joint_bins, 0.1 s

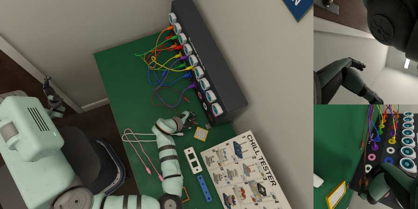R joints 91 61 -79 105 50 -82 51, 665 -217 871, 47 -61 -64, 80 60 0, 3, tips 15 28 91, 15 49 92, 5 38 52. L joints -30 23 -18 144 0 80 27, 238 229 1002, 48 -50 72, -5 -83 -55, 81, tips 13 10 103, 18 -89 104, 3 -90 105. Torso joints 138. Base. Camera 382 -311 1875, 18 25 -95, 81 -59 0

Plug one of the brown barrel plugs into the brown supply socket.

125 137 127 126 119 166 99 0 128 128 128 128 128 128 128 128 128 128 128 128 128 128 128 128 255 128 128 128 128 128 128 128 128 128 128 128 128 128
